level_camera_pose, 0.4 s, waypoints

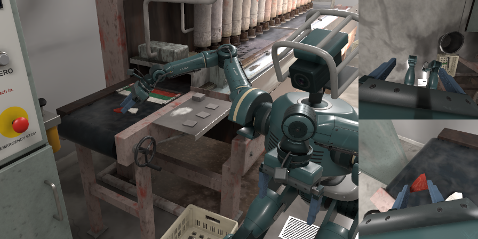R -249 567 1274, -73 68 -12, -20 -4 98, 46. L 230 503 574, 0 100 0, -68 0 73, 110. Base. Camera 1433, -1 44 90, 100 2 0
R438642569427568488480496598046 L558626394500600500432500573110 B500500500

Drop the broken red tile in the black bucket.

R450642532437575481466495594040
